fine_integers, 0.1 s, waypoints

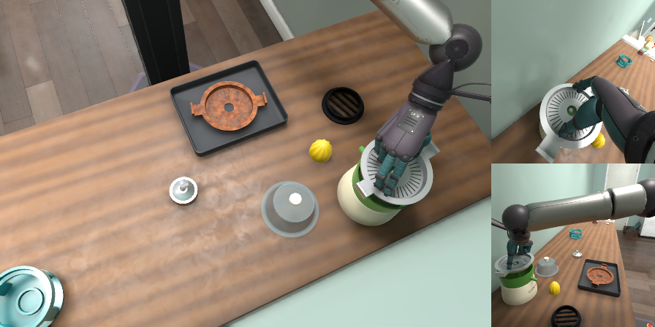R 765 261 181, 31 8 -95, 34 -94 3, 94, tips 13 -6 125, 23 104 125, 6 101 126, -10 40 66, -21 39 60. Camera 864 -156 847, -32 20 -92, 42 91 5
76487,26117,18075,-30296,-5408,-4977,9360,1319,-570,12476,2349,10441,12476,577,10138,12560,-968,4038,6594,-2138,3917,5956

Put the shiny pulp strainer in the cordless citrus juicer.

76511,26102,15495,-30368,-5417,-4896,9600,1690,-4145,10589,2396,10623,12357,457,13840,11168,-974,4048,6591,-2107,3861,5897
